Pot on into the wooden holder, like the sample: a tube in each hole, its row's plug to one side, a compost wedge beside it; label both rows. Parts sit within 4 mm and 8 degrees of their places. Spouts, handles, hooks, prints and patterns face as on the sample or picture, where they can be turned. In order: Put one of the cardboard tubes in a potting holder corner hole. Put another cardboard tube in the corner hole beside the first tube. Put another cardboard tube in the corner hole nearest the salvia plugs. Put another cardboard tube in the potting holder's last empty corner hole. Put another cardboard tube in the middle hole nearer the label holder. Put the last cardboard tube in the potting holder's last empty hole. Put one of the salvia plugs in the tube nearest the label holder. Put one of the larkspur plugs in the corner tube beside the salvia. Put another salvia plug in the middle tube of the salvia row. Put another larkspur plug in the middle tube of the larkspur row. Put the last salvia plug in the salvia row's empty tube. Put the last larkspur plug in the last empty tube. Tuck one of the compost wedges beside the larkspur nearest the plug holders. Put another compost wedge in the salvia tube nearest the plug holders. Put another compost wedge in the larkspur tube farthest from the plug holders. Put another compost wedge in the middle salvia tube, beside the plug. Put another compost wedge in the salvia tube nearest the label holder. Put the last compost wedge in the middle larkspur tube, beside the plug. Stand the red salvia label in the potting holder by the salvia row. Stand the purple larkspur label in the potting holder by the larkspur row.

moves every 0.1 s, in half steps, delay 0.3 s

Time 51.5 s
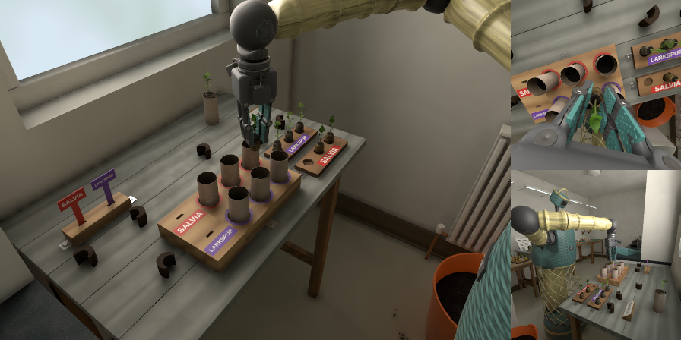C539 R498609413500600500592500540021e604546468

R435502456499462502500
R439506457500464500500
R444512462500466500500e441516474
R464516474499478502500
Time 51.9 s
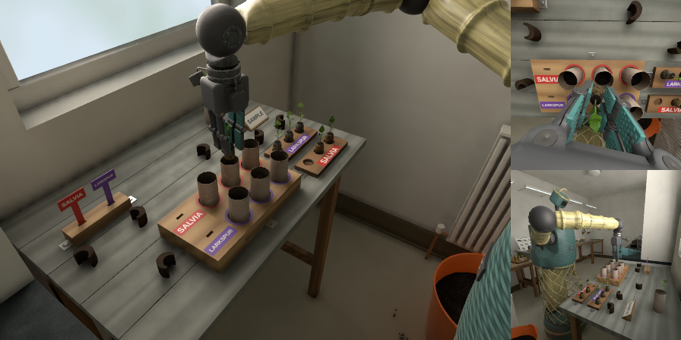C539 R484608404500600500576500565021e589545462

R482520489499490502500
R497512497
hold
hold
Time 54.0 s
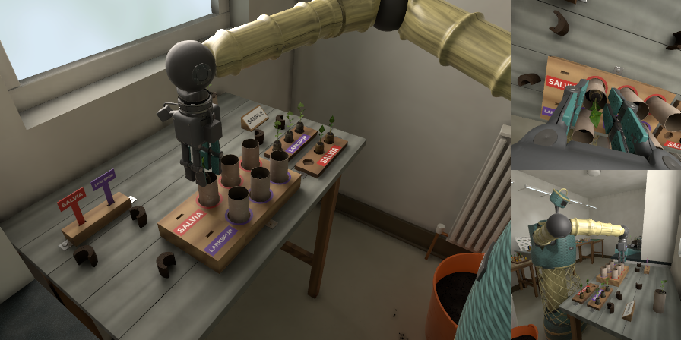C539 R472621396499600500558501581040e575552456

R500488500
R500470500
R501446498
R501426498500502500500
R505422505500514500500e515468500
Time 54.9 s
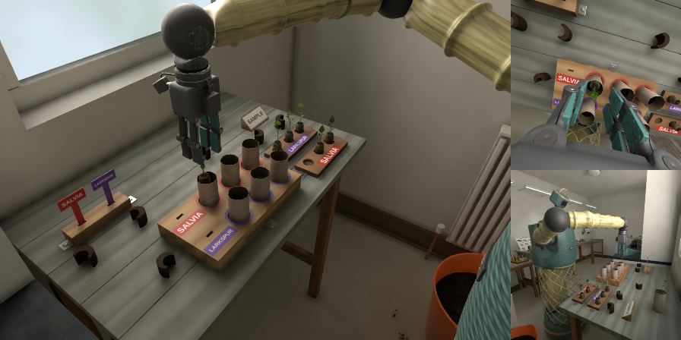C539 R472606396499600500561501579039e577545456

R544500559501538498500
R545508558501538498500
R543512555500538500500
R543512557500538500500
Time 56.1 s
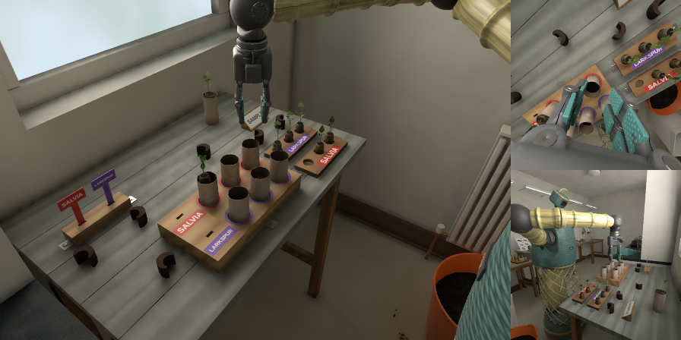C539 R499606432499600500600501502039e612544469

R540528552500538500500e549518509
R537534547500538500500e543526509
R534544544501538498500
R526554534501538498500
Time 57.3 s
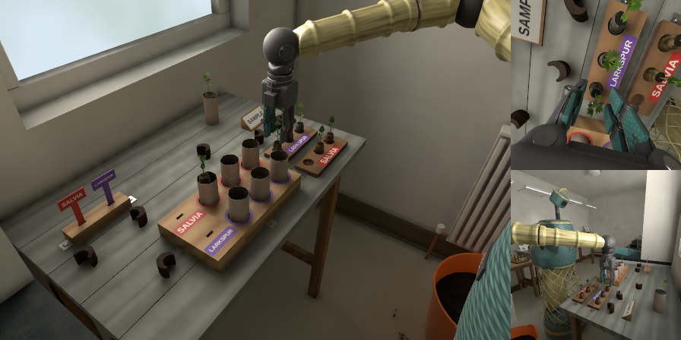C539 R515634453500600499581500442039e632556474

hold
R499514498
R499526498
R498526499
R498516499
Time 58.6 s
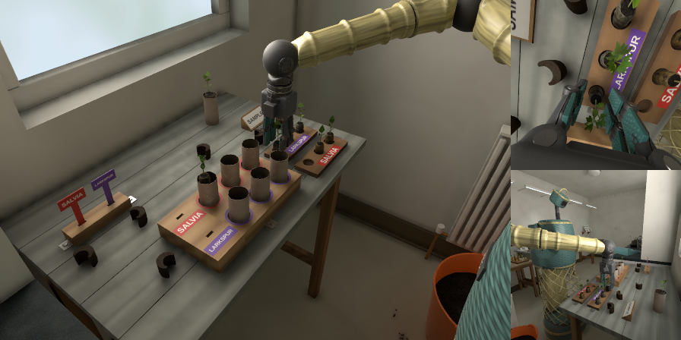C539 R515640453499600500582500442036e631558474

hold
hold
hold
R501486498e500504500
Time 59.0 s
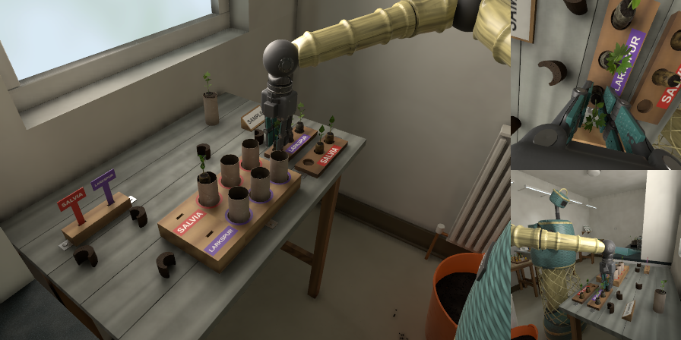C539 R515640453499600500582500442021e631558474

R499470498500498500500
R497448495500488500500
R496432491500478500500
R493428480500468500500
R489432470500462500500
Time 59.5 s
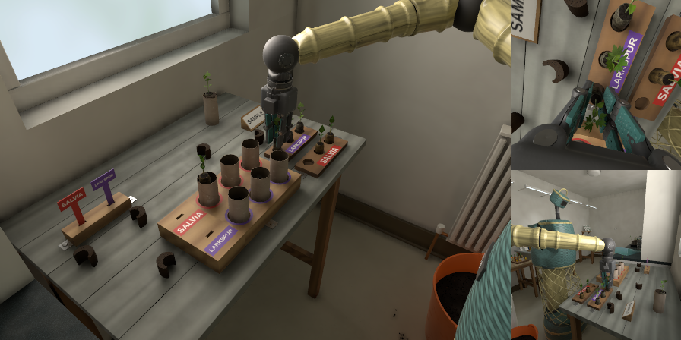C539 R515636453499600500582500443021e631558474

R484440458500462500500
R481448449501462498500
R477460440501460498500
R476466436500460500500e462490494
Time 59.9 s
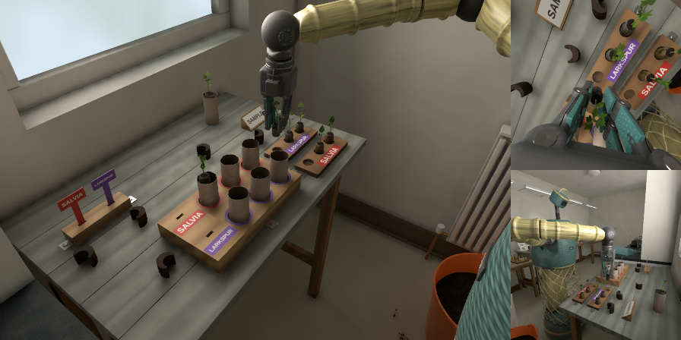C539 R513621448499600500594501465021e631552474

R475476431500462500500
R475484431500462500500
R473486431500462500500
R474488429500462500500
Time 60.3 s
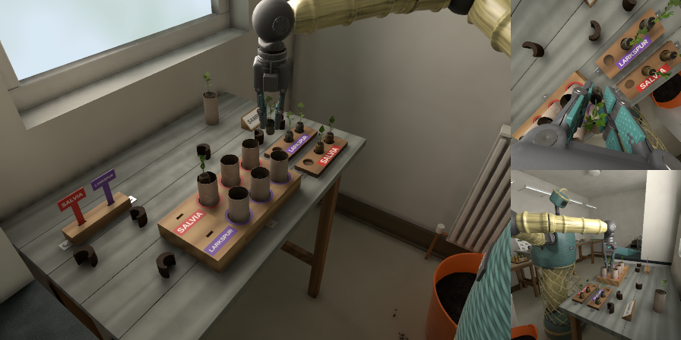C539 R509613437499600500600501490021e624548472

R474490429500460500500
R474490429500460500500
R474490429498462499500e448500486
R476492429498462499500
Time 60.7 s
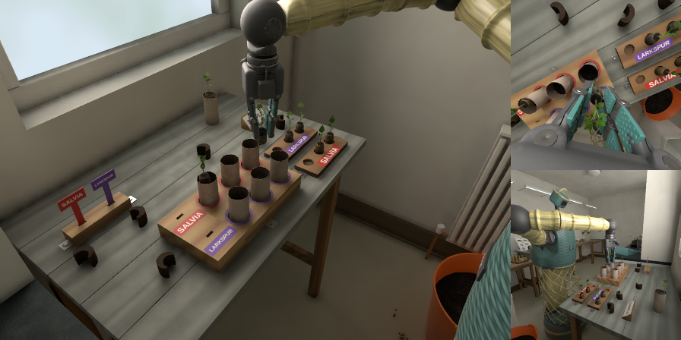C539 R504610422499600500598501519021e614545470

R476494429500460500500
R474492429500462500500
R474496429500462500500
R473500431500462500500
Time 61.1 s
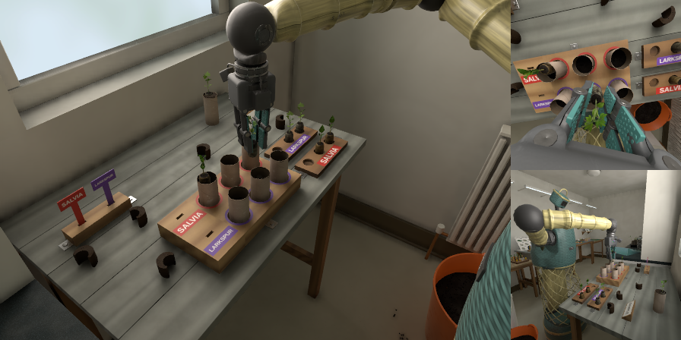C539 R498608405500600500587500550021e602544466

R476510434500462500500
R479518440499466502500e451516483
R486522461498478501500
R494522482498490499500
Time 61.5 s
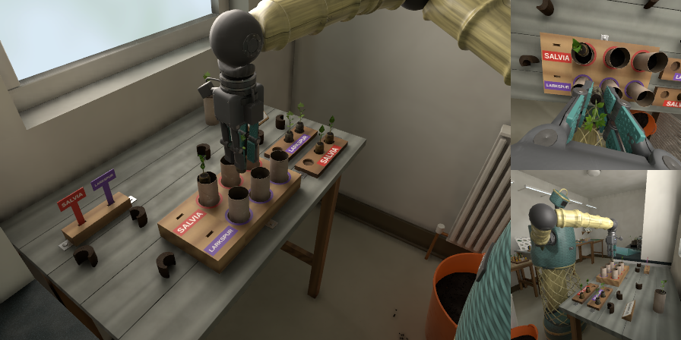C539 R492608390500600500569500572021e590543461

R499514496500496500500
hold
hold
hold
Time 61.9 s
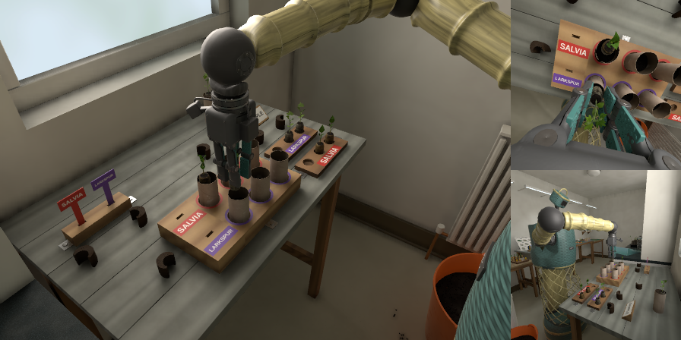C539 R490612383500600500558500581021e582545459

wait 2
R502506499
R502512499
R502518499
R501520498
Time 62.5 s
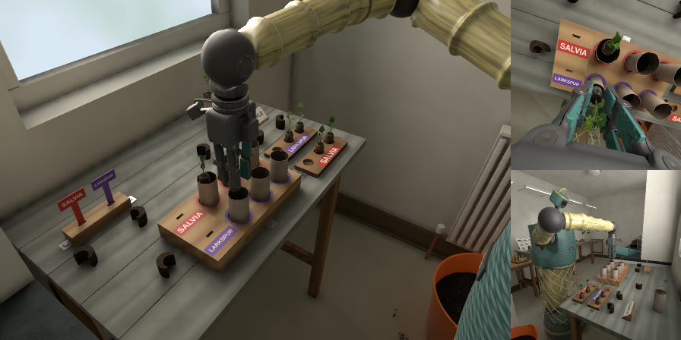C539 R489612383499600500558500582021e582546459

R501522498
R500524500
R500520500
R500516500500500500519
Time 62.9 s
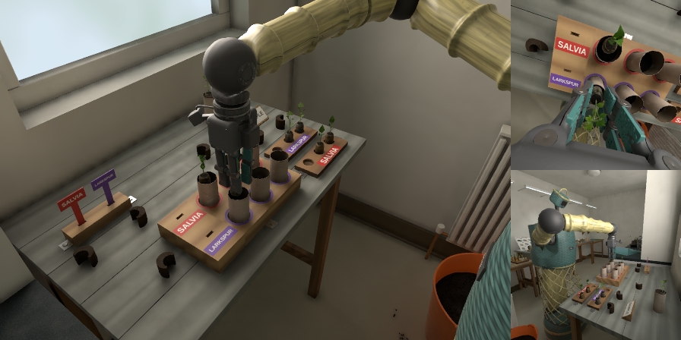C539 R490616383499600500558500582021e582547459

hold
hold
R500500500
hold
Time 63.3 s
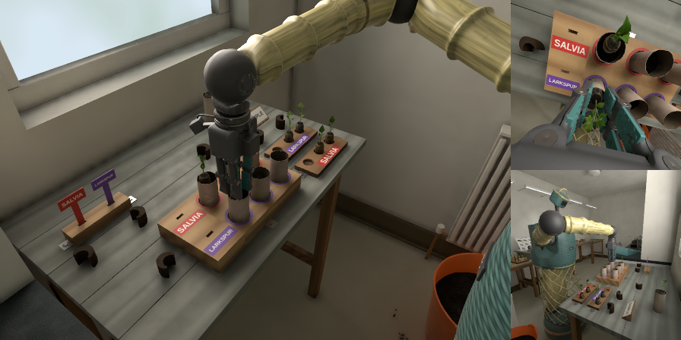C539 R490620383499600500558500582022e581549459

hold
hold
R501486498
R501470498
R498444499
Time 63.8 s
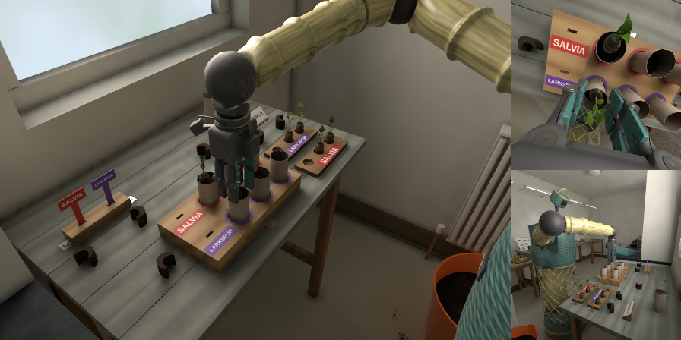C539 R490621383499600500558500582040e581549459

R499426502500502500500e511466497
R508420508500514500500e522466502
R521430522500528500500
R534452542500536500500
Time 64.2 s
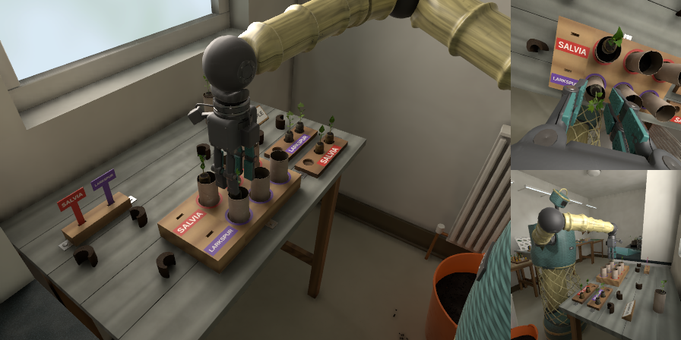C539 R490612383499600500558501581040e582546459

R547474556498538499500
R553492564498538499500
R554502568500538500500
R553510566501538498500e576512527
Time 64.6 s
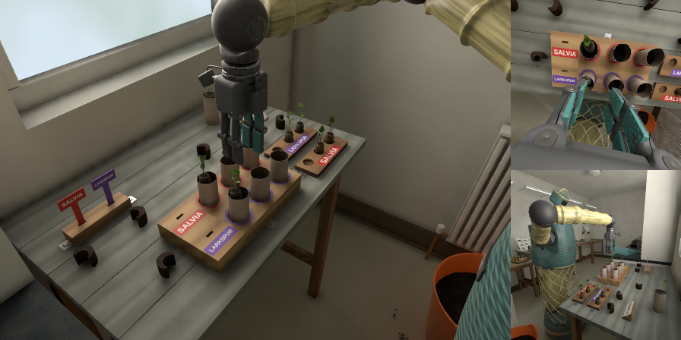C539 R495600390499600500574501568040e590539461

R553514564501538498500
R553516564501538498500
R553514566500538500500
R553514566500538500500
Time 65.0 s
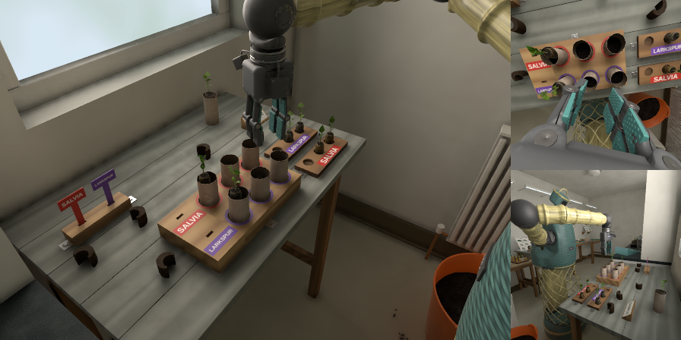C539 R507600404499600499590501544040e607540467

R553514566501538498500
R553516566501538498500e574518510
R553516564500538500500e577524508
R553516564500538500500e575524506
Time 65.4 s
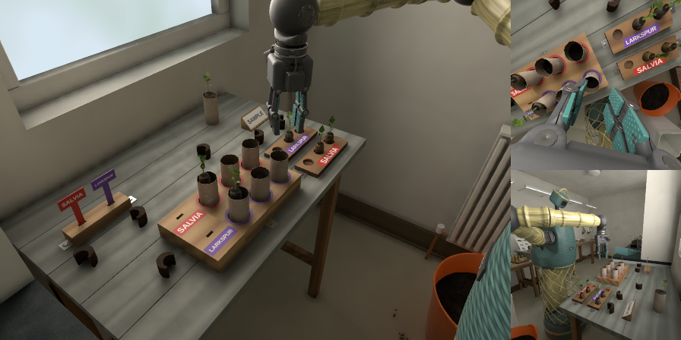C539 R518604418499600499599501517040e624542471

R553516564501538498500e572518503
R551520563501538498500e570524502
R550524561502538499500
R550534559502538499500
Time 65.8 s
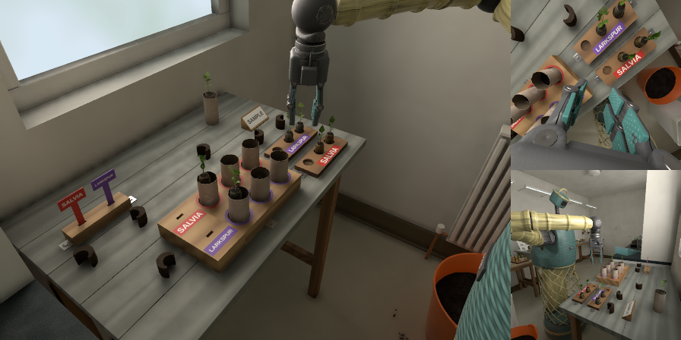C539 R528607431499600499600501492040e641547473

R545542556500538500500
R534556542500538500500
R523570529500536500500
R511576513501522498500
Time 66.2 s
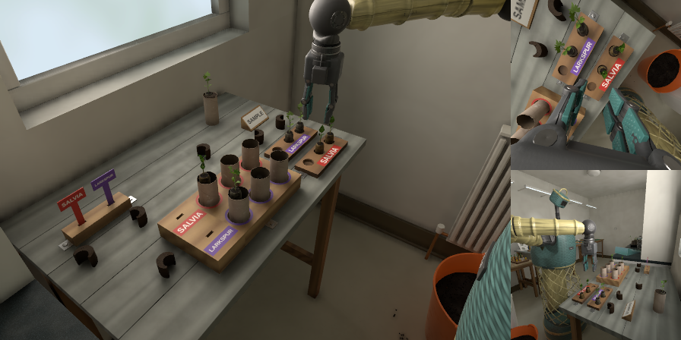C539 R540613444500600499593500464040e656552473

R501570502502510501500
R499550498502502501500
R501530496
R501512498
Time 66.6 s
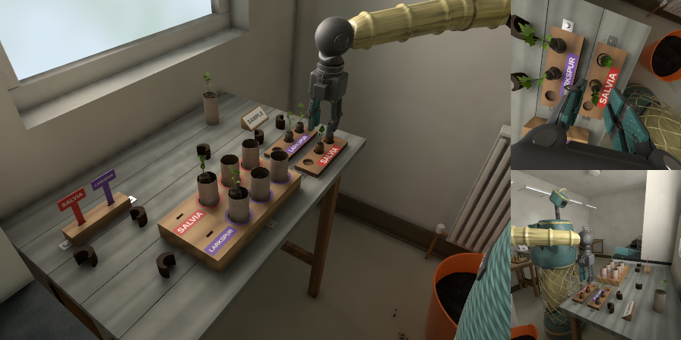C539 R545629451500600499582500442040e663558473

R499504498
hold
hold
R498512499e498512501
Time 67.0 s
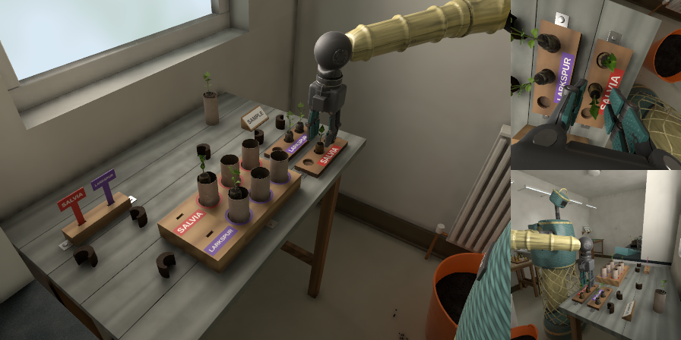C539 R545635451499600499581500442040e662560473

R498524499
R500526500
R501516498
R501508498
R499502498
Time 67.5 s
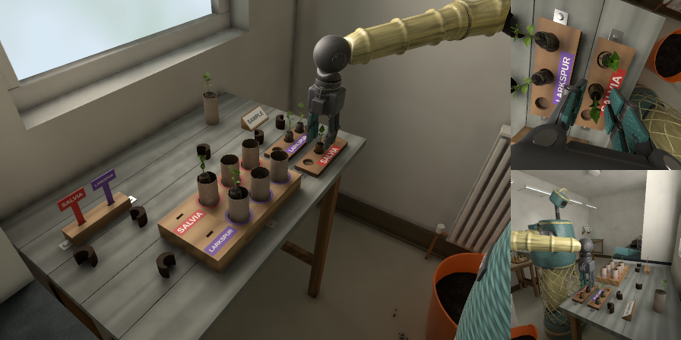C539 R545637451499600499582500442040e661561473

hold
R501500498500500500480
hold
hold
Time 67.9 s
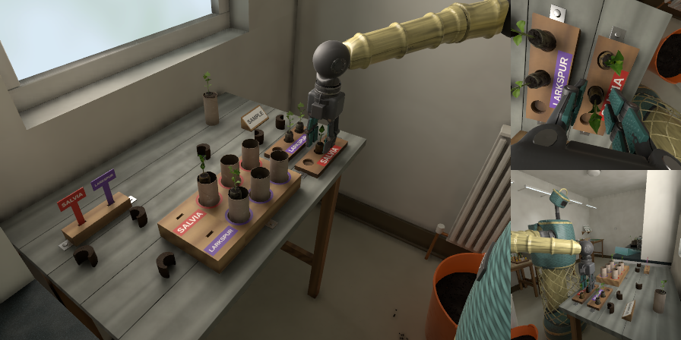C539 R545640451499600500582500442040e661562473

R498498499
hold
R498498499500500500497
hold
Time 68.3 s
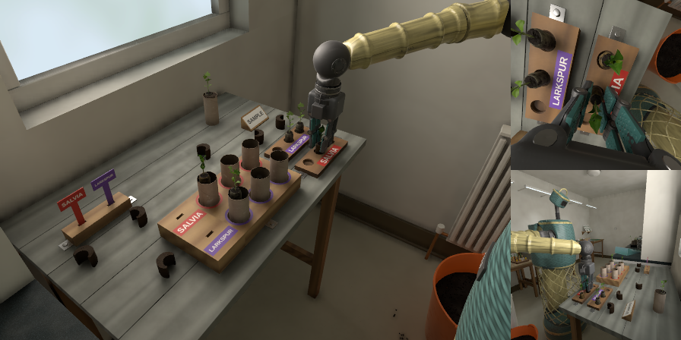C539 R545640451499600499582500442022e661562473

R501500498
hold
hold
hold
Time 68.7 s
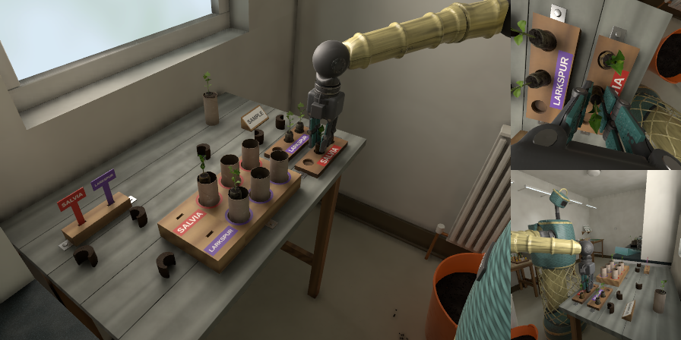C539 R545640451499600499582500442021e661562473

R498486499
R498470499500498500500
R495450497502488501500
R491436494502478501500
R481432487500468500500
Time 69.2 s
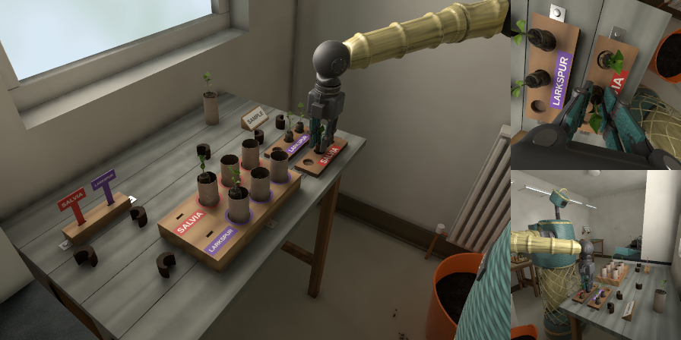C539 R545639451499600499582500442021e661562473

R470438480500462500500
R459448475500462500500e456480503
R452456471501462498500e445482504
R447464465501460498500
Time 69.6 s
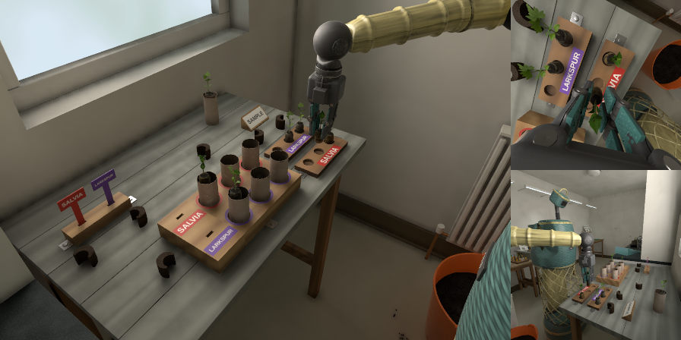C539 R543627450499600500589501455021e660557473

R443470464500460500500
R442478462500462500500
R442484462500462500500
R440488461500462500500
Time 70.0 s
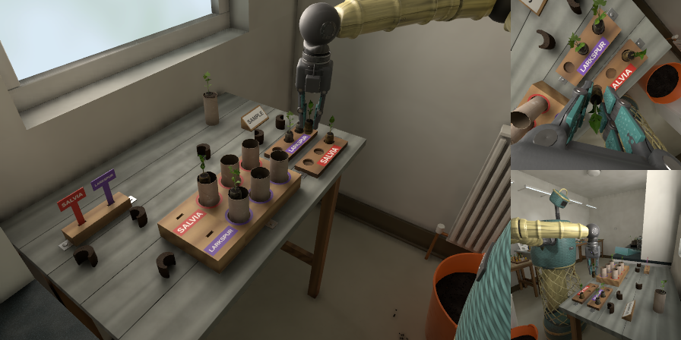C539 R533617444499600500598501483021e649552473

R441490459500462500500
R441490459499460502500e433496494
R440490461499460502500e434496493
R440490461500462500500e430494490
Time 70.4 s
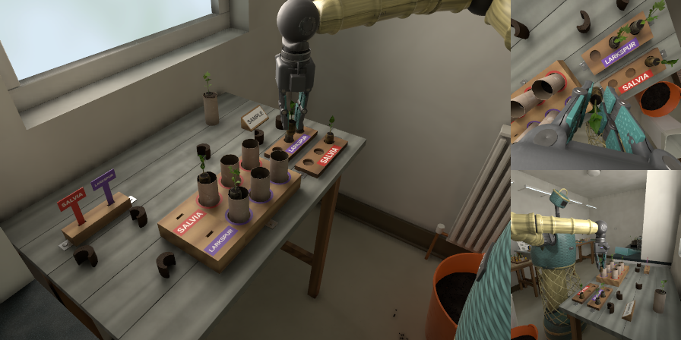C539 R521613436500600500599500511021e634548473

R440490461500462500500e431496488
R440492461500462500500
R440492461499462502500
R440494461499462502500
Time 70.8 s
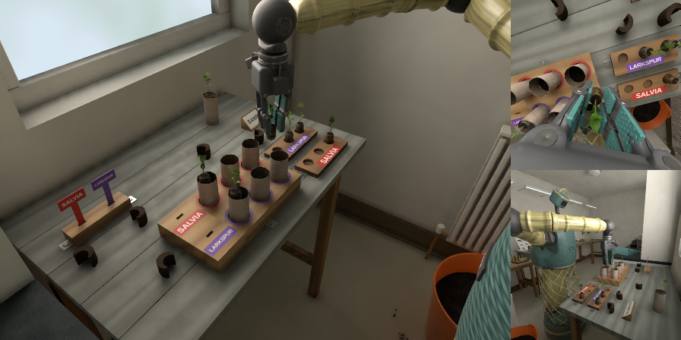C539 R508611427500600500592500540021e619547471

R441496459502460501500
R442502462502462501500
R447506465499466502500
R465514476499478502500
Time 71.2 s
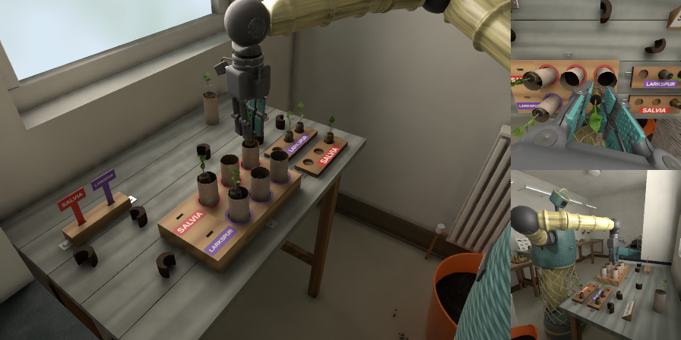C539 R495609419500600499577501564021e604546468

R482516489500490500500
R495510497
hold
R501500498499500502500
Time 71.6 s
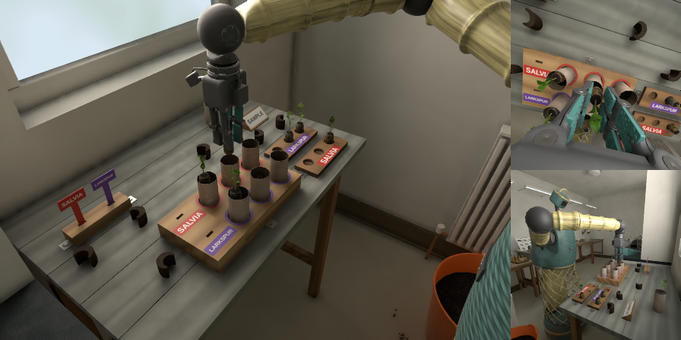C539 R484611412500600500559500581021e592546464

hold
hold
R500506500
R501512498
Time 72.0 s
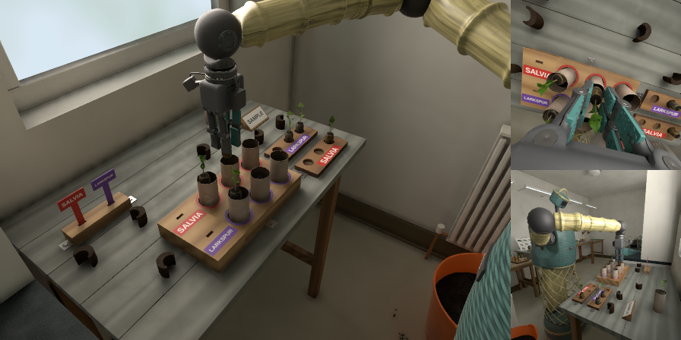C539 R483612412500600500558500581021e592547463

R501518498
R500520500e499518504
R500524500
R500524500
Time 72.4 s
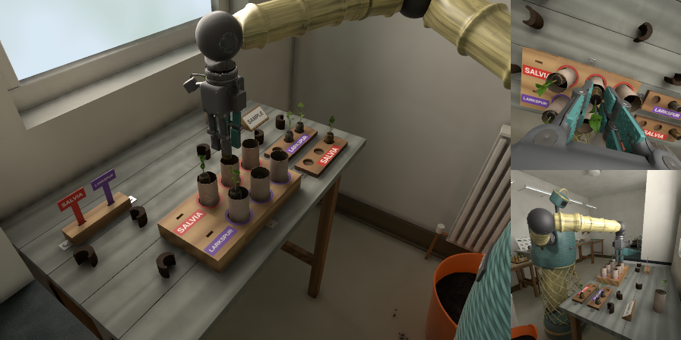C539 R483614412499600499558501581021e592548464

R500520500
R501516498500500500519
hold
hold
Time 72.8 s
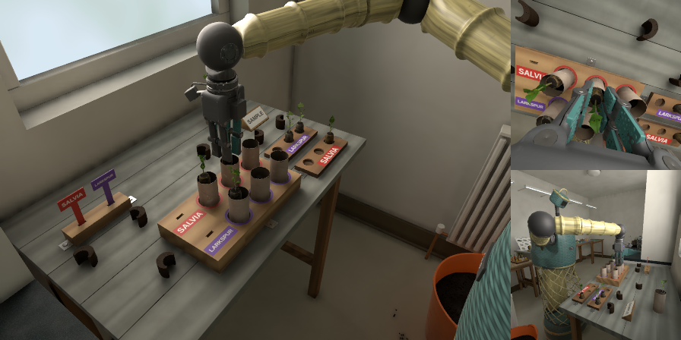C539 R483619412499600499558501581021e591551464

R500500500
hold
hold
R500486500
